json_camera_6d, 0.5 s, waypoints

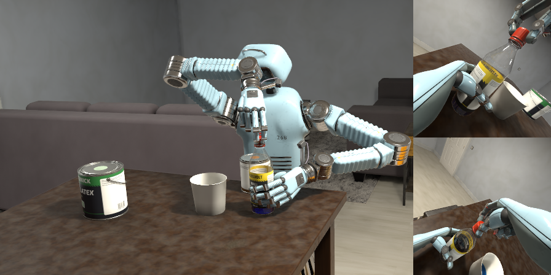R 160 0 1570, 7 97 25, -7 26 -96, 26, tips 16 71 126, 26 113 127, 6 114 127, -9 62 60, -22 62 51. L 159 156 1619, -91 20 37, 31 -25 92, 67, tips 17 -43 129, 24 -125 127, 6 -129 128, -12 -131 123, -28 -132 106. Camera 1531, -7 -97 -25
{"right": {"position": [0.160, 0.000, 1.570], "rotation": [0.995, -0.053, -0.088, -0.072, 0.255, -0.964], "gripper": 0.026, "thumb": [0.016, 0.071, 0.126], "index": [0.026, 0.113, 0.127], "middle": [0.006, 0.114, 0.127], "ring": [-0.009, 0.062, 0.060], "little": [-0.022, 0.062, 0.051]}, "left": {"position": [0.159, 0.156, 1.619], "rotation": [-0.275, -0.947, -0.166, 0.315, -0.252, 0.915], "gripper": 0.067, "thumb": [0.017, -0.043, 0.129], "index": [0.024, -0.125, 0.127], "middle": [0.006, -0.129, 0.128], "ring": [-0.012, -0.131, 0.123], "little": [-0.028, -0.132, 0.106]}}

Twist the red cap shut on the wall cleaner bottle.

{"right": {"position": [0.162, 0.001, 1.567], "rotation": [0.528, 0.182, -0.829, -0.847, 0.188, -0.498], "gripper": 0.011, "thumb": [0.018, 0.091, 0.121], "index": [0.024, 0.097, 0.124], "middle": [0.007, 0.098, 0.123], "ring": [-0.010, 0.064, 0.058], "little": [-0.021, 0.062, 0.051]}, "left": {"position": [0.159, 0.156, 1.619], "rotation": [-0.273, -0.948, -0.163, 0.314, -0.249, 0.916], "gripper": 0.053, "thumb": [0.016, -0.057, 0.129], "index": [0.024, -0.111, 0.126], "middle": [0.006, -0.122, 0.127], "ring": [-0.011, -0.127, 0.123], "little": [-0.027, -0.131, 0.107]}}
